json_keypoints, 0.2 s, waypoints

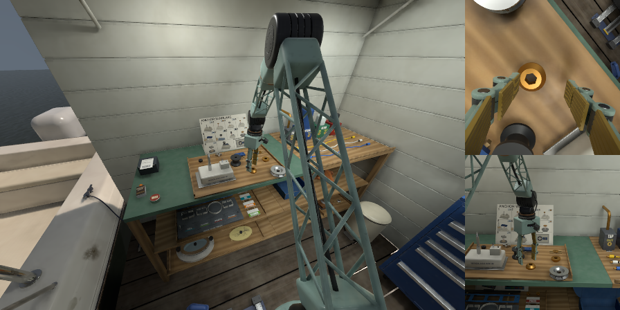R 821 -223 79, 0 0 -100, -64 77 0, 78. Base. Camera 64 181 722, 79 -27 -55, -33 -94 0
{"arm": {"points": [820.9, -222.9, 199.1, 852.6, -260.8, 79.2, 789.7, -185.3, 78.9]}, "base": [0.0, 0.0, 0.000]}

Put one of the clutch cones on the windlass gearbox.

{"arm": {"points": [830.4, -235.8, 199.1, 861.9, -273.6, 79.1, 799.1, -198.1, 79.0]}, "base": [-0.1, 0.0, 0.000]}
